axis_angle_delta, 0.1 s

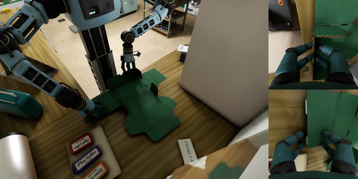R 455 -305 26, 0 33 -94, 1 94 33, 49, tips 19 -33 131, 19 33 131, -19 33 131, -19 -32 131. L 345 -6 57, 24 -26 -93, 97 -2 26, 0, tips 19 8 128, 19 -5 128, -19 -6 128, -19 7 128. Base. Camera 902 -349 656, -54 36 -76, 62 78 -6

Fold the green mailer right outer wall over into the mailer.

right position: 0.0 0.1 0.0; gripper: 4.9; thumb: 0.0 0.0 0.0; index: 0.0 0.0 0.0; middle: 0.0 0.0 0.0; ring: 0.0 0.0 0.0
left position: 0.0 0.0 0.0; rotation: -0.97 0.06 -0.23 0.3; thumb: 0.0 -2.0 -1.1; index: 0.0 3.4 -3.0; middle: 0.0 3.3 -2.8; ring: 0.0 -3.5 -2.8
base: 0.0 0.0 0.0
